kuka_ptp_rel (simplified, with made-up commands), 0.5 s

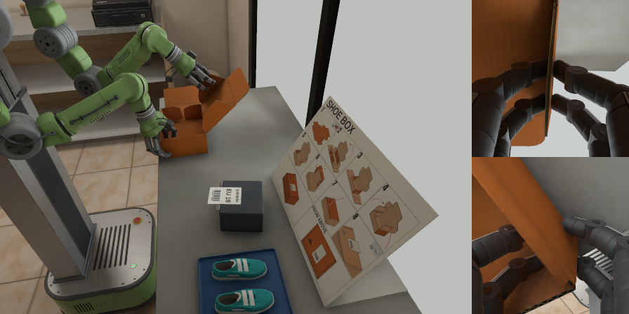R joints -24 -44 58 91 141 110 -65, 385 -82 26, 25 4 -97, -58 -79 -19, 19, tips 18 -18 144, 18 18 144, -18 14 144, -18 -10 142. L joints -17 -5 19 115 134 106 70, 559 109 159, 68 2 -73, -3 100 0, 0, tips 18 7 145, 18 -5 146, -18 -7 146, -18 6 146. Torso joints 713. Base. Camera 483 -938 658, 12 77 -63, 98 -18 -2

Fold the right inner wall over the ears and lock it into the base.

R: PTP_REL {A1 5.68, A2 -1.16, A3 -1.89, A4 3.03, A5 8.99, A6 -3.59, A7 -2.22}
R: GRIP(4.7)
R: SET_index({index_x 0.0, index_y -0.9, index_z -1.1})
R: SET_middle({middle_x 0.0, middle_y 0.7, middle_z 1.0})
